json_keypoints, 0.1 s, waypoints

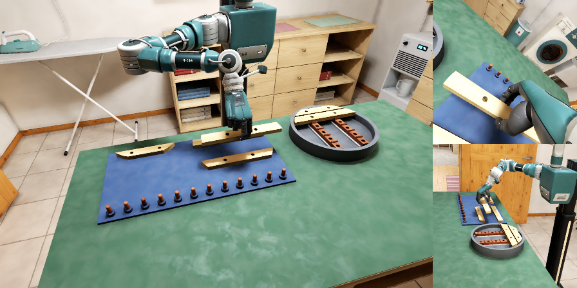R 480 -151 111, -14 0 -99, 99 0 -14, 31, tips 15 23 125, 24 68 126, 6 69 125, -10 42 56, -22 41 51. Base. Camera 1127 -379 586, -78 17 -61, 24 97 -4
{"arm": {"points": [496.9, -151.1, 230.3, 454.7, -151.1, 115.1, 505.1, -151.2, 107.9], "thumb": [15.1, 22.8, 124.5], "index": [24.2, 68.5, 125.7], "middle": [6.5, 68.9, 125.2], "ring": [-10.1, 42.1, 56.1], "little": [-21.8, 41.3, 50.8]}, "base": [0.0, 0.0, 0.000]}

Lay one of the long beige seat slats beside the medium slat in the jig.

{"arm": {"points": [494.5, -66.5, 229.9, 455.1, -66.3, 115.1, 491.1, -66.2, 108.5], "thumb": [16.9, 40.6, 120.5], "index": [22.9, 58.8, 123.5], "middle": [5.9, 62.4, 122.8], "ring": [-9.6, 40.9, 57.0], "little": [-21.4, 41.3, 50.8]}, "base": [-0.1, -0.1, 0.000]}
